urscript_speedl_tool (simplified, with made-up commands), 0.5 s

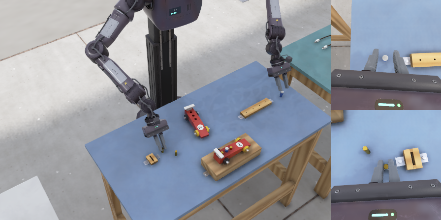R -50 1361 1036, 30 78 -55, -88 0 -48, 10. L 574 1327 1385, 27 78 -56, -90 -1 -44, 32. Base. Camera 1396, -2 73 68, 100 3 0

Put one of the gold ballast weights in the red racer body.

right: speedl(in_tool([0.009, -0.025, -0.022, 0.01, 0.01, 0.00]), a=5)
right: rq_move(237)
left: speedl(in_tool([0.000, 0.000, 0.000, 0.00, 0.00, 0.00]), a=5)
left: rq_move(181)
set_base([0.000, 0.000, 0.000])
